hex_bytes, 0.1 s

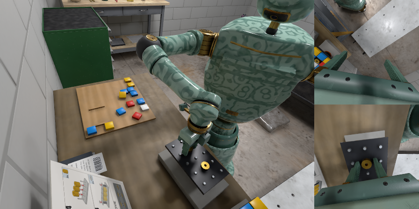R 156 509 342, 0 100 0, 76 0 65, 39. L 612 368 142, 0 100 0, 92 0 -40, 110. Base. Camera 625, 5 67 74, 100 -7 0

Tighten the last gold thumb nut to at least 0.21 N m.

7FE8047FC7FF80156BA54800800800800800800000800800800
